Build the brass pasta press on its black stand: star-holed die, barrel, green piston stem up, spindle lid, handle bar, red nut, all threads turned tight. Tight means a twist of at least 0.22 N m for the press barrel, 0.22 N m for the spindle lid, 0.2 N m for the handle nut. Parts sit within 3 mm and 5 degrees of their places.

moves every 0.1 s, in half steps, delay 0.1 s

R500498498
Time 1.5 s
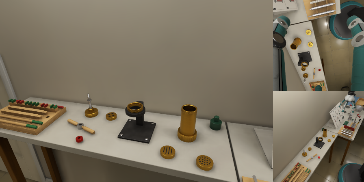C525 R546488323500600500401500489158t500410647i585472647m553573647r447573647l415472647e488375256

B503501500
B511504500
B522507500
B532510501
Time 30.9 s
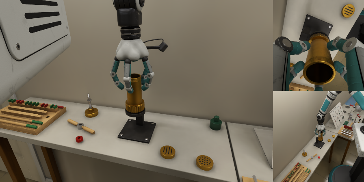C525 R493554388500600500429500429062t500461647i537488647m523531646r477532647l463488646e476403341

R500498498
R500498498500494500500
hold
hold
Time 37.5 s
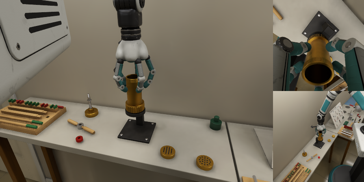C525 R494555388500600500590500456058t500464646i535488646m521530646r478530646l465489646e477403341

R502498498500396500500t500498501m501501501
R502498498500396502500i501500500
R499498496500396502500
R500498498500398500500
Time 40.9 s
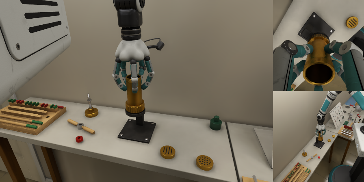C525 R494555388500600500447500415047t500470647i530491647m519526647r481526647l470491647e477403341

R500498498500532500500t500512494
R500498498500574500500i483505492m489485492r511485492
R500498498500598500500i483506492
R500496498500604500500l517505492
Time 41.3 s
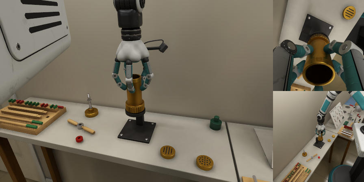C525 R494555387500600500420500440045t500470646i529490646m519525646r482525646l471491646e477403341

R500496498500604500500
R500498498500604500500
R500498498500604500500
R500496500500604500500
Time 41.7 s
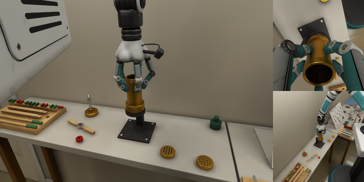C525 R494555387500600500401500516045t500470646i529490646m519525646r482525646l471491646e477403341

R500496500500604498500
R500498500500604498500
R500498500502604500500
R500496500502604500500i483507492m487487492r509485493l517504492
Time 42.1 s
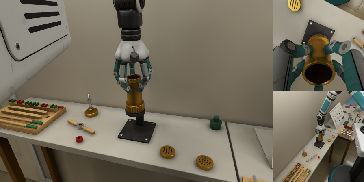C525 R494555387500600499442500582045t500470646i529490646m519524646r482525646l471491646e477403341

R500496500500604500500
R500496500500604500500
R502496500500604500500
R502496500500604500500
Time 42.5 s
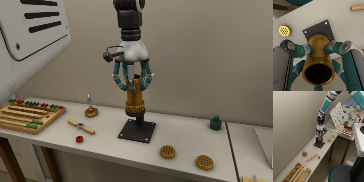C525 R493555387500600500518500598045t500470646i529490646m518525646r482525646l471490646e477403341

R502496500502604500500
R502496500502604500500
R502496500500604500500
R502496500500604500500
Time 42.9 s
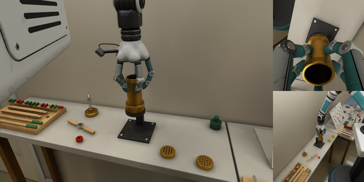C525 R493555387500600500583500556045t500470646i529490646m518525646r481525646l471490646e477403341

R502496500500604500500m489487493l517506492
R502496500500604500500
R502498500500604500500
R502498498500604500500
